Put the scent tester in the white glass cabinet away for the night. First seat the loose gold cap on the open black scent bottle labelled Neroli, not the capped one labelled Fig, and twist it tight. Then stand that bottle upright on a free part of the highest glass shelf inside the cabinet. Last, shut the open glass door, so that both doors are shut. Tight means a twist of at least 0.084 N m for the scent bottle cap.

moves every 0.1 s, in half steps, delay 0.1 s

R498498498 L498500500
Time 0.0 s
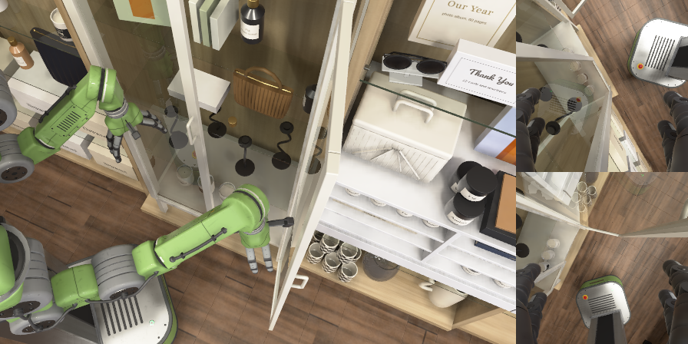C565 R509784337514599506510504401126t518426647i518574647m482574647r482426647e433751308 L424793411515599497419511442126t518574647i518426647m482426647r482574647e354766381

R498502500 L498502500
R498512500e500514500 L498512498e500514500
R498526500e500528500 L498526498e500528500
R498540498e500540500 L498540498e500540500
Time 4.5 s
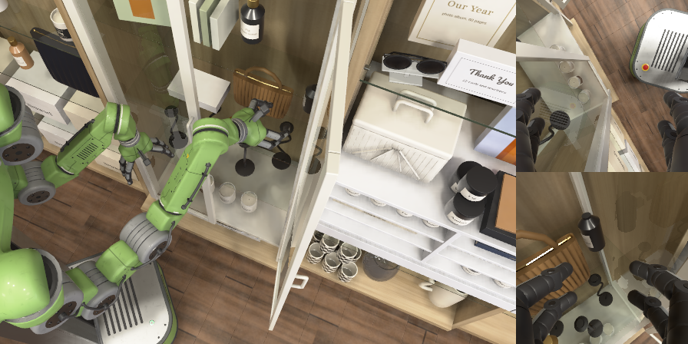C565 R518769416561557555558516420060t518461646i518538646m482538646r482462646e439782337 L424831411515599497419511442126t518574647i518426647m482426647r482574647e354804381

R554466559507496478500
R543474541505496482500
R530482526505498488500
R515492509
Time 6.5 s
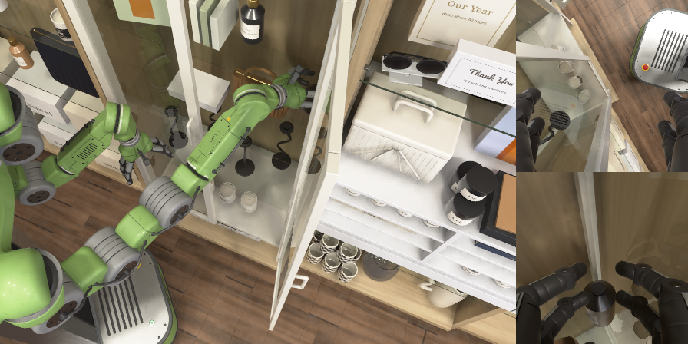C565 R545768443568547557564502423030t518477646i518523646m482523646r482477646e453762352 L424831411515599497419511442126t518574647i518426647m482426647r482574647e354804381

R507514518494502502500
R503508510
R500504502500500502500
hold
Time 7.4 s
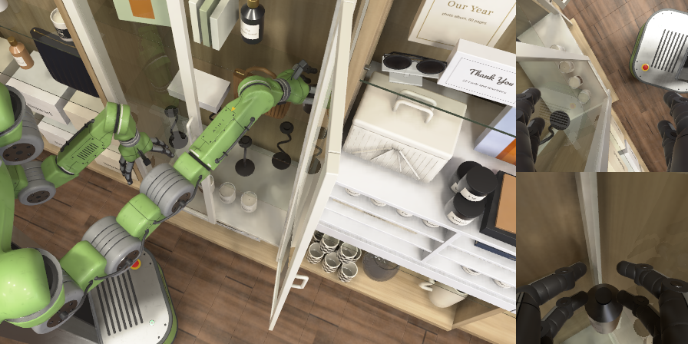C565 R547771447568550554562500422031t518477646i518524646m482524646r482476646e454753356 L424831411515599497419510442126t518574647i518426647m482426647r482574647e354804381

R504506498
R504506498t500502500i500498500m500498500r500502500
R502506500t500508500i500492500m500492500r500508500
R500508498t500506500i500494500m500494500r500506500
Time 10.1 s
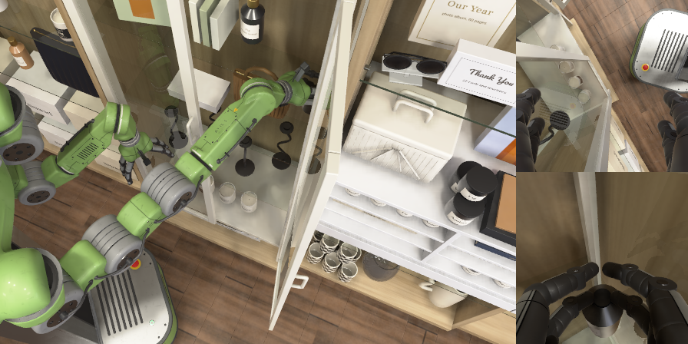C565 R548774447568550554562500422004t518489645i518509645m482517646r482483646e455753356 L424831411515599497419510442126t518574647i518426647m482426647r482574647e354804381

R495484484t500511496i500485493m500478491r500522491
R492486474i500489495r500521491
R488484465t500501499i500498499m500488495r500512495
R485488457t500495502i500507503m500496499r500504499
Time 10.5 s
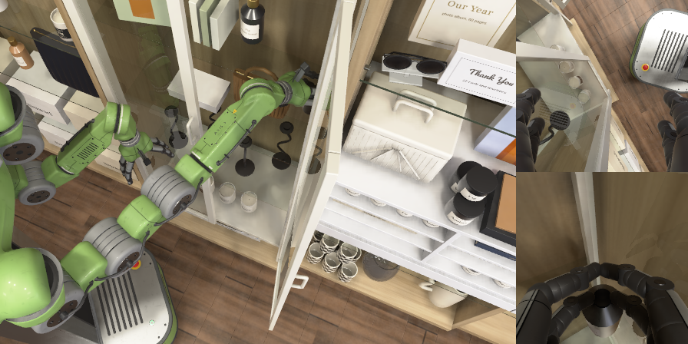C565 R548771445568550554563500422000t518493644i518505643m482516646r482484646e455756355 L424831411515599497419510442126t518574647i518426647m482426647r482574647e354804381

R481488451t500494501i500507502
R477490447t500496501i500505502
R470494444t500503498i500495497m500488495r500512495
R464496442t500511495i500485493m500480491r500520491
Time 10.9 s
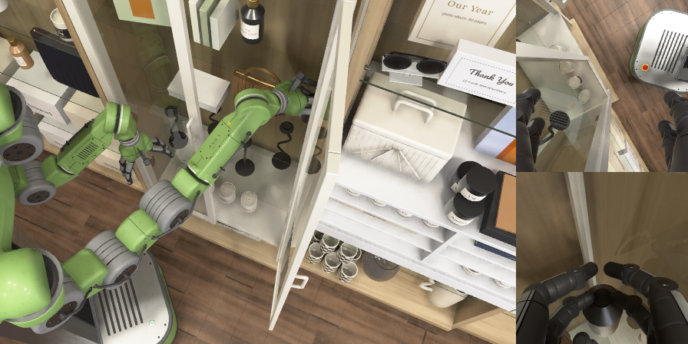C565 R545770436568550555563501422006t518488645i518511645m482517647r482483647e452765349 L424831411515599497419510442126t518574647i518426647m482426647r482574647e354804381

R457498447t500512495i500484492m500478490r500522490
R451500453t500508497i500489495m500479491
R446502461t500501500i500499500m500488496r500512496
R444504469t500494502i500507503m500496499r500504499
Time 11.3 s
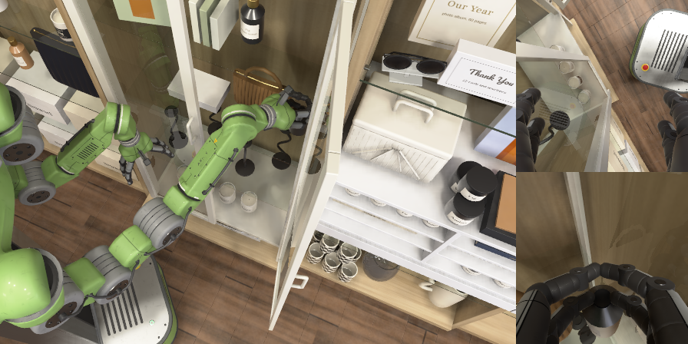C565 R536770426568549555563500422000t518493643i518504642m482516646r482484646e447776343 L424831411515599497419510442126t518574647i518426647m482426647r482574647e354804381

R445504479
R447506487t500496501
R457506493t500504498i500495498m500488495r500512495
R470508496t500510495i500486493m500480491r500520491
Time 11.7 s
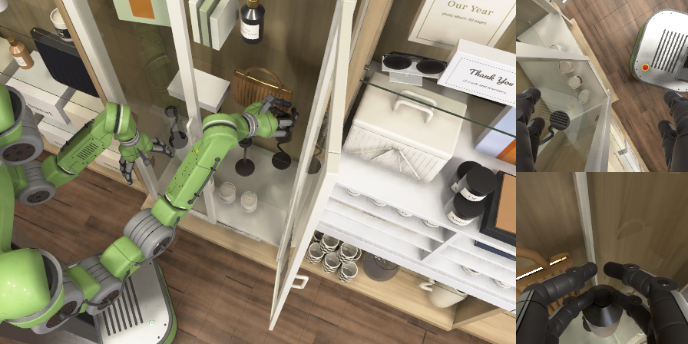C565 R526771421568549555563500422006t518488645i518510645m482517647r482483647e440783339 L424831411515599497419510442126t518574647i518426647m482426647r482574647e354804381

R484508497t500512495i500484492m500479490r500522490
R492508498t500508497i500489495m500479491
R496506498t500500501i500499500m500488496r500512496
R498502498t500494502i500507503m500496499r500504499
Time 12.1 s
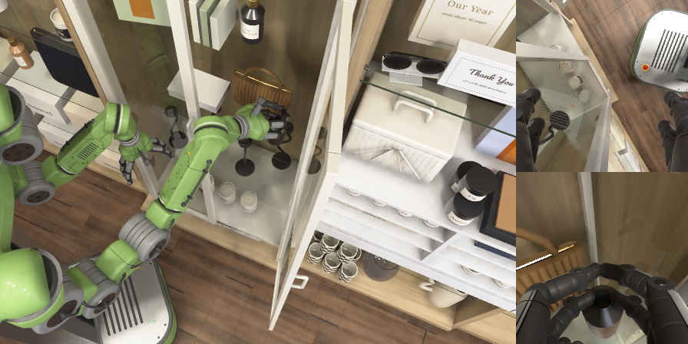C565 R522773421568550554562500422000t518493643i518505642m482516646r482484646e438785338 L424831411515599497419510442126t518574647i518426647m482426647r482574647e354804381

R498500496
hold
Rt500504499i500495498m500488496r500513496
Rt500510496i500486494m500480492r500520492
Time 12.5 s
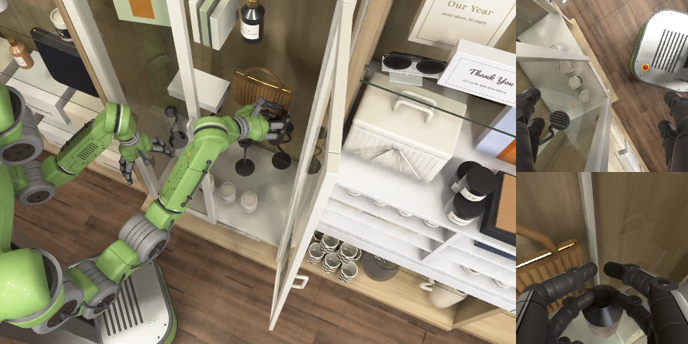C565 R521773420568550554562500422007t518488645i518510645m482516646r482483647e437786338 L424831411515599497419511442126t518574647i518426647m482426647r482574647e354804381

Rt500512495i500484492m500479490r500522490
Ri500489495m500479491
R500500498t500501500i500499500m500488496r500512496
Rt500495502i500507503m500496499r500504499
Rt500495502
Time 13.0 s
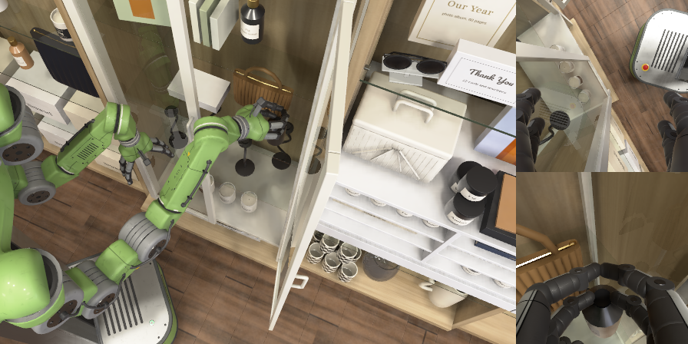C565 R522774421568550554562500422000t518493643i518505643m482516646r482484646e437786338 L424831411515599497419510442126t518574647i518426647m482426647r482574647e354804381

hold
Rt500503498i500495497m500488495r500513495
Rt500510495i500486493m500481491r500520491
Rt500511495i500484492m500479490r500522490
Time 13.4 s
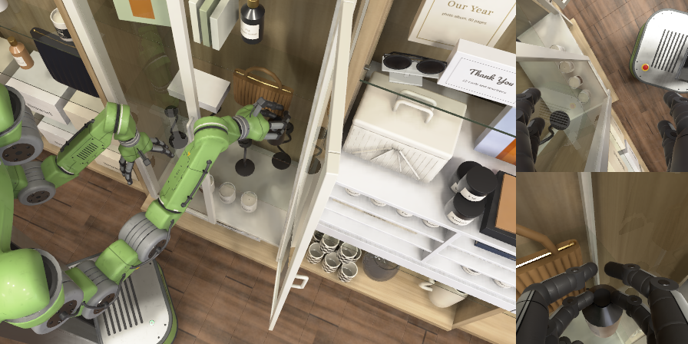C565 R522774421568550554562500422005t518489645i518510645m482516646r482483647e437786338 L424831411515599497419511442126t518574647i518426647m482426647r482574647e354804381

R498500498t500507497i500490495m500481491r500520491
R498500498t500499501i500501501m500491497r500510497
Rt500495502i500507503m500497499r500504499
Rt500495502
Rt500497501i500504502m500495499r500506498
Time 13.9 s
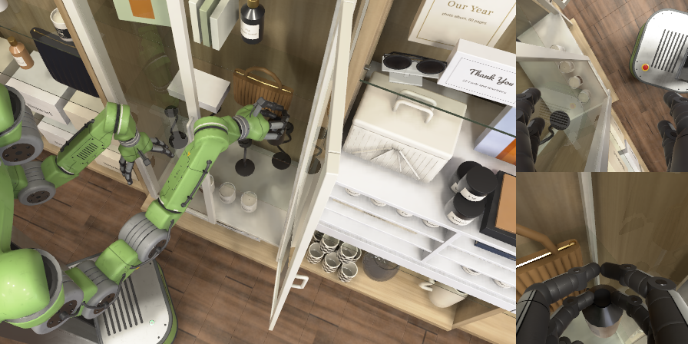C565 R522774421568550554562500422001t518490644i518508644m482517646r482483646e437786338 L424831411515599497419511442126t518574647i518426647m482426647r482574647e354804381

Rt500505498i500494497m500486495r500514495
Rt500511495i500485493m500479491r500521491
Rt500511496i500485493m500479491r500521491
Rt500507498i500490496m500480492
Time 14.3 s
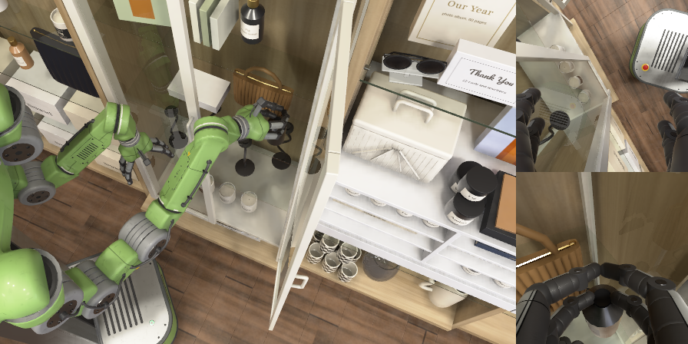C565 R522774421568550554562500422000t518493643i518505642m482516646r482484646e437786338 L424831411515599497419511442126t518574647i518426647m482426647r482574647e354804381

Rt500502499i500496498m500485494r500515494
Rt500497500i500502500m500491496r500510496
Rt500488502i500512503m500500499r500500499
Rt500484503i500519504m500506501r500493501
Rm500507501r500493501
Rm500507501r500493501
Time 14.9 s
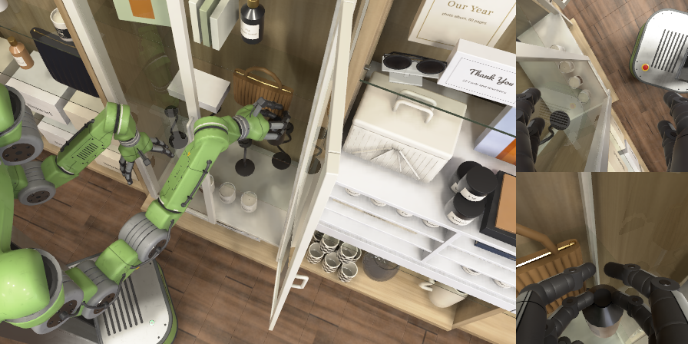C565 R522774421568550554562500422014t518483645i518514645m482518646r482483646e437786338 L424831411515599497419511442126t518574647i518426647m482426647r482574647e354804381

Rt500498500m500506501r500494500
Ri500501500m500505501r500495500
R498498498t500497500i500503500m500507501r500493500 Lt500497500i500504500m500504500r500496500
R496494496i500503500m500508500r500493500 Lt500491500i500509500m500509500r500491500
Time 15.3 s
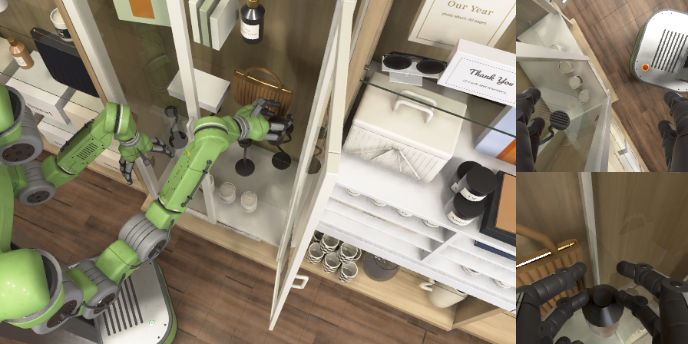C565 R522774421568550554562500422031t518476647i518524647m482523646r482476646e437786338 L424831411515599497419511442126t518574647i518426647m482426647r482574647e354804381

R493486490t500497500i500503500m500508500r500497500 Lt500488500i500512500m500512500r500488500
R489476483502502502500m500504500r500501500e496488496 Lt500489500i500511500m500511500r500489500
R484472475504506508500m500498500e496488492 Lt500492500i500511500m500511500r500489500
R484476463511510513500e497494488 Lt500494500i500511500m500511500r500489500
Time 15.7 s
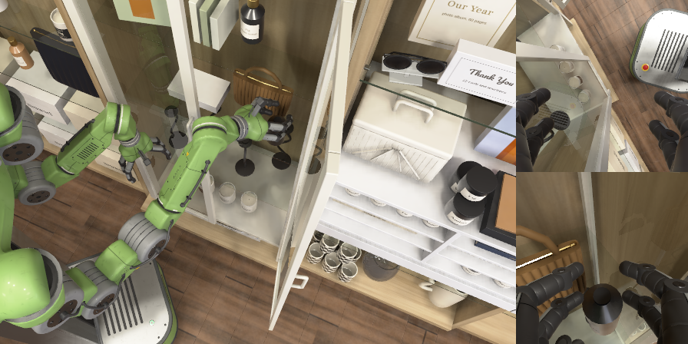C565 R520772419567550554562501422037t518473647i518527647m482531647r482471646e437785338 L424831411515599497419510442108t518562647i518438647m482438647r482562647e354804381

R485484451515514519500e499500480 L500500498502502500500t500495500i500511500m500511500r500489500
R486494439517516523500m500498500 L508498496506514500500t500495500i500511500m500511500r500489500
R486502429518518525500 L517498491512530501500t500493500i500511500m500511500r500489500
R485516417518518525500 L531496484520554501500t500492500i500511500m500511500r500489500
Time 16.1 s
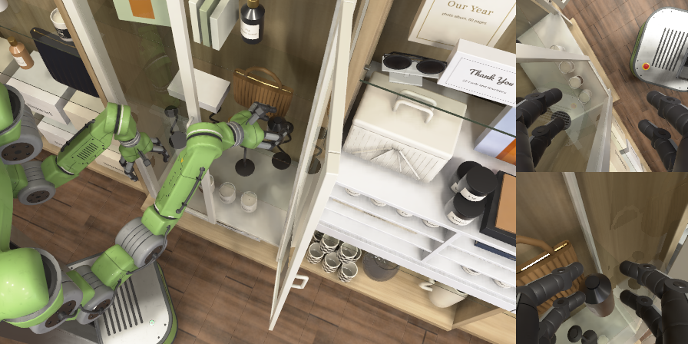C565 R518768412566553553556513418038t518473647i518527647m482528647r482473646e436785334 L424831411515599498418511444090t518556647i518449647m482449647r482551647e354804382

R484524409516518525500 L543494477528574502500t500491500i500512500m500512500r500488500
R486534403513516523500 L552492471534586504500t500491500i500512500m500512500r500488500
R486540401511516519500 L558490466538592506500t500491500i500512500m500512500r500488500
R486546399509514517500 L562490460539592508500t500492500i500505500m500505500r500495500
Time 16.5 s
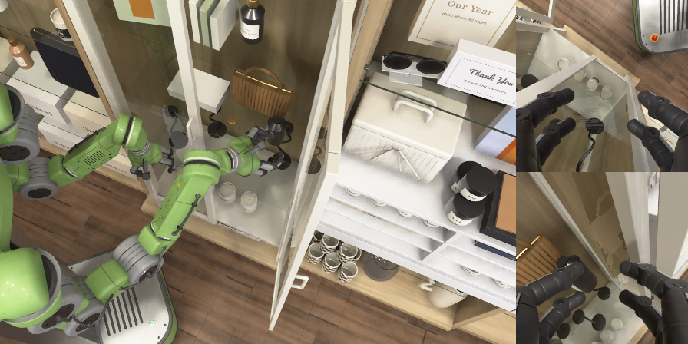C565 R515773392563558552540533414038t518473647i518527647m482527647r482473646e434790324 L433830408514599509401515492065t518545647i518464647m482464647r482536647e357802385

R488548401507514518500 L565490456541590510500t500489500i500505500m500505500r500495500
R488548401507516518500 L571488454543588513500t500488500i500503500m500503500r500497500
R490548400507516520500 L577488455547586519500t500496499i500509498m500509498r500491498e566496490
R492548400509518521500 L586486459552580525500t500486496i500525492m500524492r500475492e585496479
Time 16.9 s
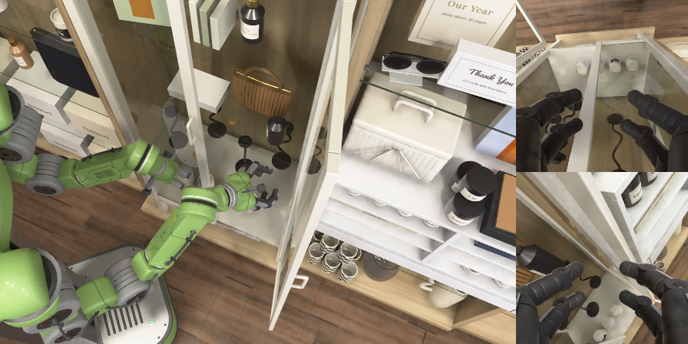C565 R513783372561562549526543414038t518473647i518527647m482527647r482473646e428798312 L447828400517594528417499556045t518532647i518471647m482471647r482529647e366800386

R494548400509520523500 L594480462554574533500t500497499i500503499m500503499r500497499e598488466
R496546400512522525500 L598464472555570541500t500488497i500510497m500511497r500490497
R496544402514522527500 L595450482551568549500t500503502i500487504m500487504r500513504
R494544404514524527500e493508480 L586436497544566555500e596438464
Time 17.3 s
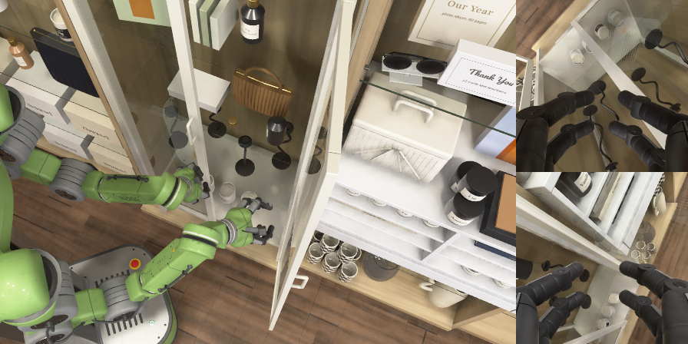C565 R511793352557568546507552415038t518473647i518527647m482527647r482473646e423802303 L466824393517584552463457582024t518524645i518483644m482483644r482517644e385796380

R492540406514524525500e480506471 L575424507536566560500t500506502i500489503r500511503e555468481
R488540407515524523500 L561416520530568566500
R484540405515526521500 L548414533528566570500
R480542405513526521500e481518479 L537412548528562570500e532450498
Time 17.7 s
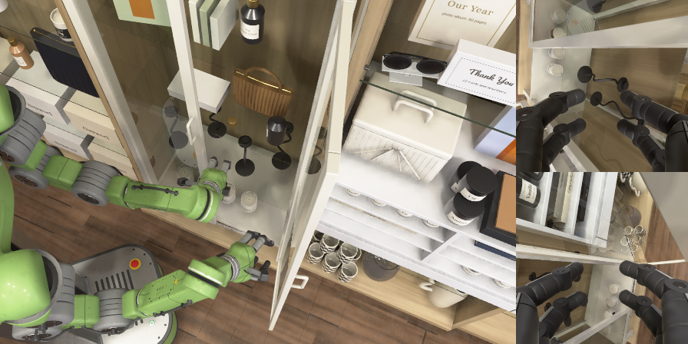C565 R511802332552573545483560422038t518473647i518527647m482527647r482473646e418804297 L482809394511574567526433569037t518527646i518474647m482474647r482526647e404784374

R478542405513526519500e487528481 L528420560531560572500e536452506
R474540409511524515500 L520426571533556576500e531464510
R473534420509522511500e488510493 L513428581537552576500e523478513
R476528441507516510500 L503438584539546574500
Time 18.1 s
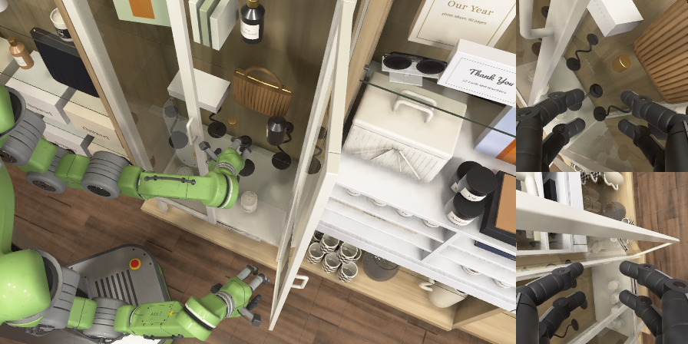C565 R507810312550575543462564434038t518473647i518527647m482527647r482473646e414809293 L489792406506563577581452533038t518527646i518473647m482473647r482527647e412772375

R482516463504510506500 L497446580538538568500
R491506483 L496460562531526552500
R496502494 L494476540520516535500
L495488520511508517500
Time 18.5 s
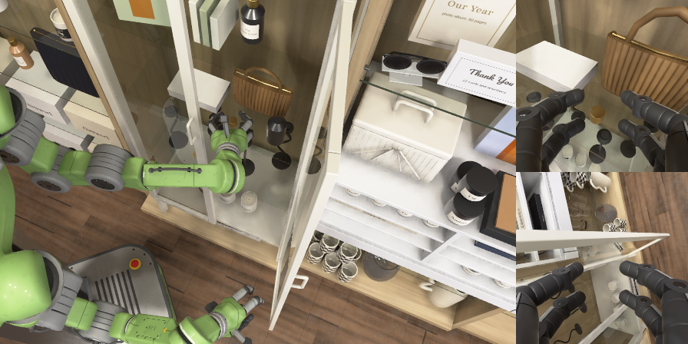C565 R503814303550575542454565440038t518473647i518527647m482527647r482473646e412813291 L489781422502545589600492501038t518527646i518473647m482473647r482527647e413770378

hold
hold
hold
hold
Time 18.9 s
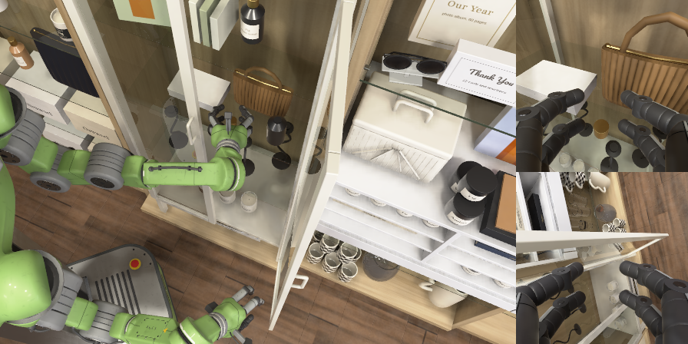C565 R503815303550576542453564439038t518473647i518527647m482527647r482473646e412813291 L489779425502541591600501497038t518527646i518473647m482473647r482527647e413770379

R498498502
R496498504 L494498502
R496498504
hold
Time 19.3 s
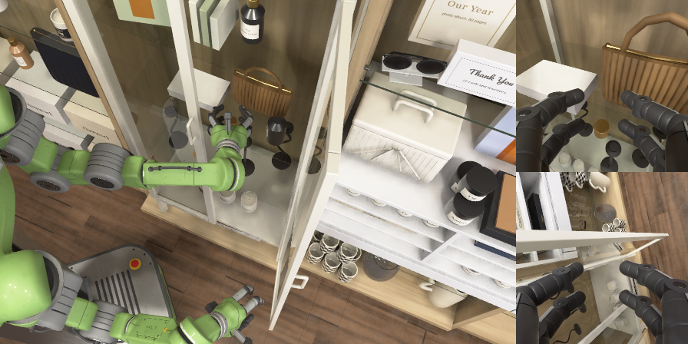C565 R503815303550576542453564439038t518473647i518527647m482527647r482473646e412813291 L489779424502541591600500498038t518527646i518473647m482473647r482527647e413770379

hold
Re502498500 L497510510e502514504
Re508514500 L497524518e502528508
R498498502e506504500 L498538526e501534510
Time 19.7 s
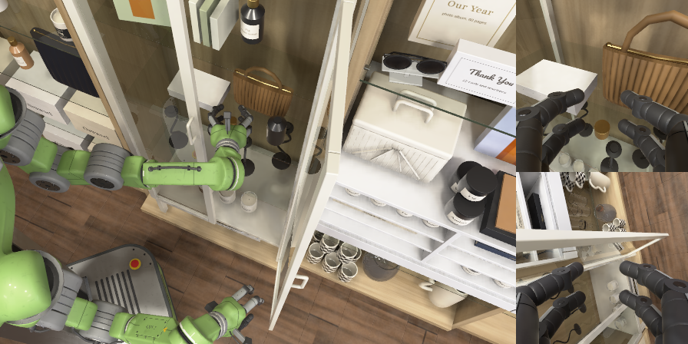C565 R503815303550576542453564439038t518473647i518527647m482527647r482473646e412813292 L489780425502541591600500498038t518527646i518473647m482473647r482527647e413771379

L498542530
L497544524
Re504510500 L499538514
L498528506
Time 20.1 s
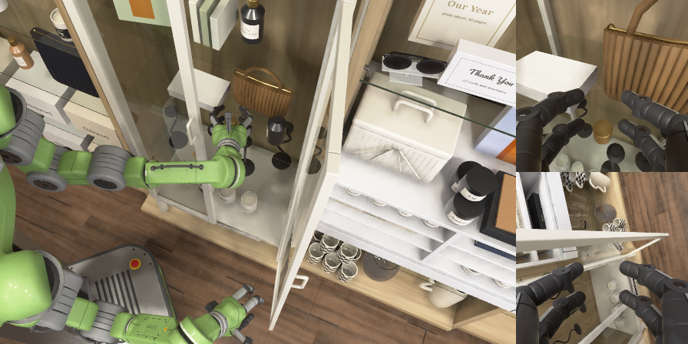C565 R503815303550576542453564439038t518473647i518527647m482527647r482473646e412814291 L489790431502541591600500498038t518527646i518473647m482473647r482527647e412777381

L498520504t500498500i500503500m500503500r500497500
L496514504t500492500i500509500m500508500r500491500
L496508504t500488500i500512500m500512500r500488500
L498504502t500488500i500511500m500511500r500489500
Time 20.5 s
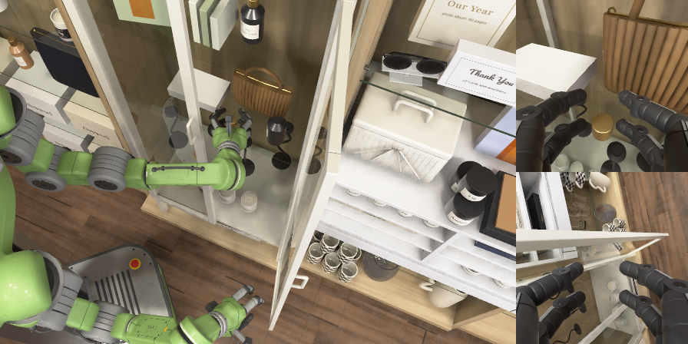C565 R503815303550576542453564439038t518473647i518527647m482527647r482473646e413814291 L489794431502541591600500498029t518523646i518478647m482477647r482522647e412780382

Lt500497499i500506498m500505498r500494498
Lt500497498i500508496m500509496r500491496
Lt500496497i500510495m500513494r500487494
hold
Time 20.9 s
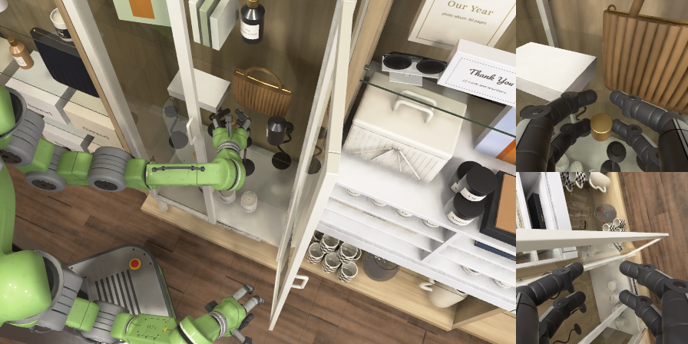C565 R503815303550576542453564439038t518473647i518527647m482527647r482473646e413814291 L489794431502541591600500498010t518515645i518488644m482482646r482517646e412780382

hold
L496492500i500501500m500512496
L496484500
L496468500
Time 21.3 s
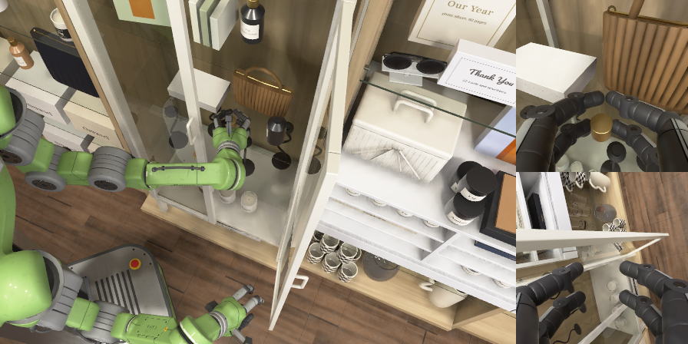C565 R503815303550576542453564439038t518473647i518527647m482527647r482473646e413814291 L489793431502541591600500498000t518511643i518494642m482483646r482517646e412780382

L496450500
L496430500
Re502498500 L500418500e518474499
L510418499
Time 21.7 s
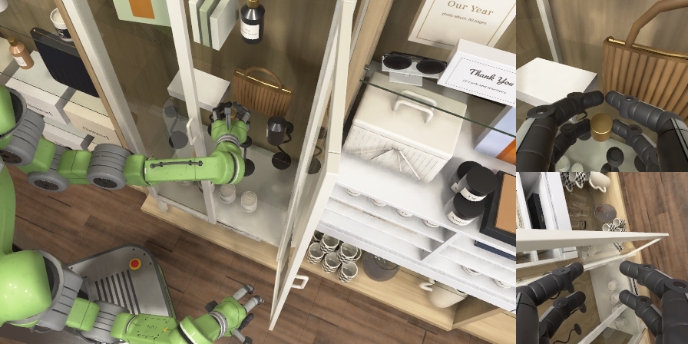C565 R503815303550576542453564439038t518473647i518527647m482527647r482473646e413814291 L489785431502541591600500498001t518511643i518494642m482482646r482517646e412776381

L526428496500502500500
L548446493500506500500
Re500498500 L567462488500510500500e554472491
Re500496500 L579472485500514498500e560478490
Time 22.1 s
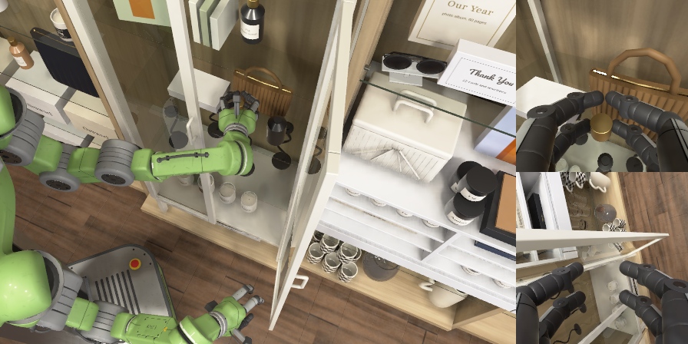C565 R503814303550576542453564439038t518473647i518527647m482527647r482473646e413814291 L495770430503541591600501496001t518511643i518494642m482482646r482517646e419768381

L585476485500514498500e560472490
L581478485500514498500e556466491
Re502498500 L573480485500514498500e550472491
Re502496500 L555486489500512498500e538482494
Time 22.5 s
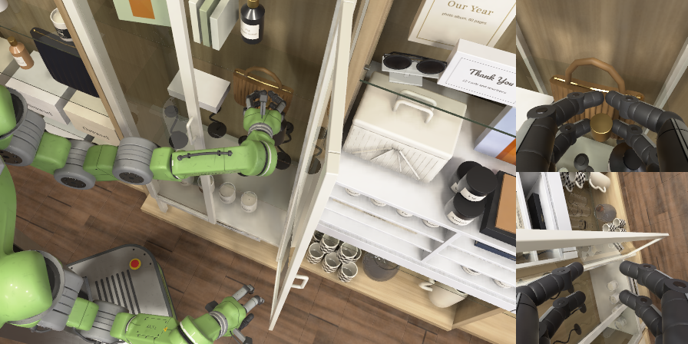C565 R504815303550576542453564439038t518473647i518527647m482527647r482473646e412814291 L514764427511541591599501488001t518511643i518494642m482482646r482517646e432761379

L536490494
L516496497500506498500
L504498500
hold
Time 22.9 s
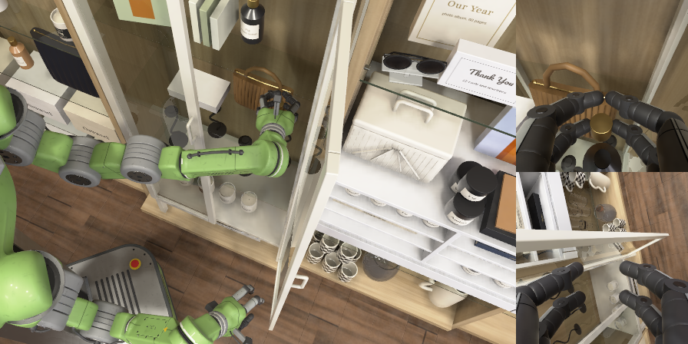C565 R503815303550576542453564439038t518473647i518527647m482527647r482473646e412813292 L521763426515541590599500483001t518511643i518494642m482482646r482517646e437758378

hold
L496500502500500500500
hold
hold
L496498500
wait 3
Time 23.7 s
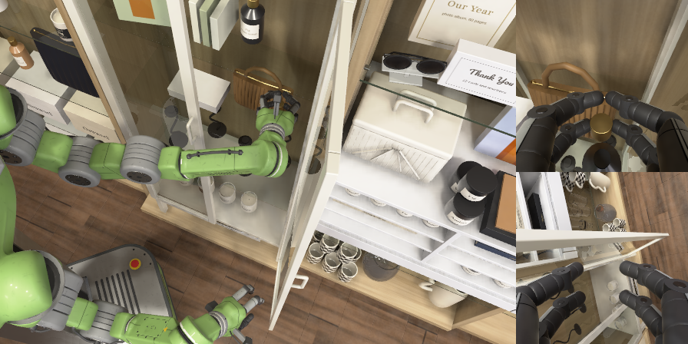C565 R503815303550576542453564439038t518473647i518527647m482527647r482473646e412813291 L521763426516541590599500483001t518511643i518494642m482482646r482517646e437758378

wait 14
L496502496
L495506490
L495512482
L495514478
L495518482
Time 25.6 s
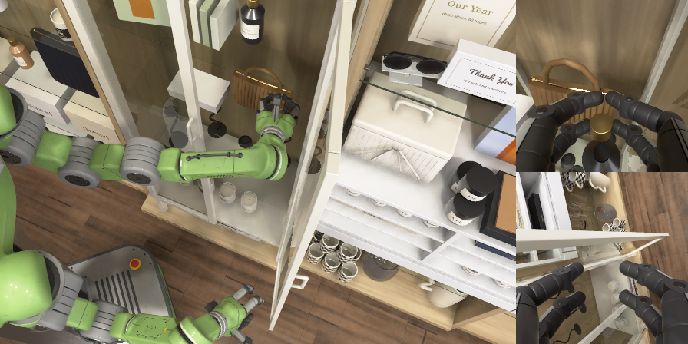C565 R503815303550576542453564439038t518473647i518527647m482527647r482473646e412813292 L521764424516541590598500483001t518511643i518494642m482482646r482517646e437759377

L495518488
L496516494
L496512498
L496508500
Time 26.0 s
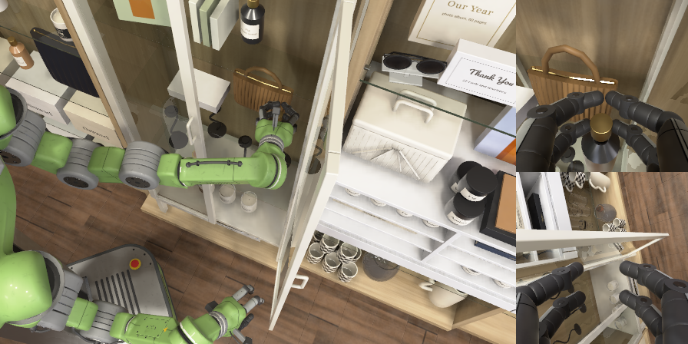C565 R503815303550576542453564439038t518473647i518527647m482527647r482473646e412813292 L521768421516541590599500483001t518511643i518494642m482482646r482517646e437761375

L496504500
hold
L496502502
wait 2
Lm500512496
Lt500505502i500494502m500506498r500494498
Lt500514503i500483504m500495500r500505500
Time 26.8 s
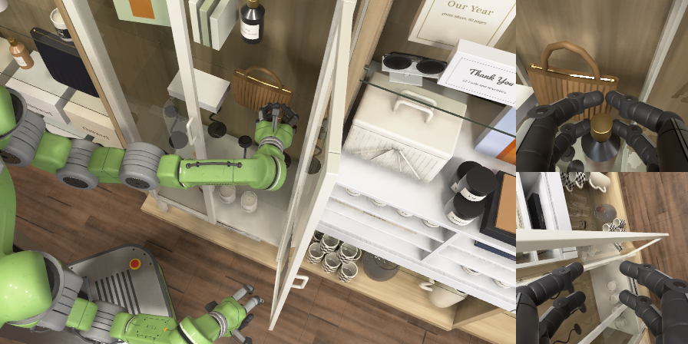C565 R503815303550576542453564439038t518473647i518527647m482527647r482473646e412813292 L521769421516541590598500483001t518511643i518494642m482482646r482517646e436761375

Lt500519503i500477504m500488501r500513501
Lt500515502i500480503m500487501r500514501
Li500488501
Lt500503500r500505500
